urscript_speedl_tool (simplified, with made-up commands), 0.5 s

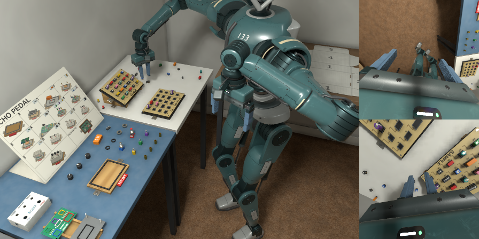R -216 863 1389, -1 100 0, -81 -1 -58, 27. L 124 608 719, 0 100 -1, -68 0 73, 110. Base. Camera 1817, -3 65 76, 100 4 0

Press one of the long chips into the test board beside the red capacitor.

right: speedl(in_tool([-0.122, -0.068, 0.104, 0.00, -0.01, 0.28]), a=5)
right: rq_move(191)
left: speedl(in_tool([0.000, 0.000, 0.000, 0.00, 0.00, 0.00]), a=5)
left: rq_move(0)
set_base([0.000, 0.000, 0.000])
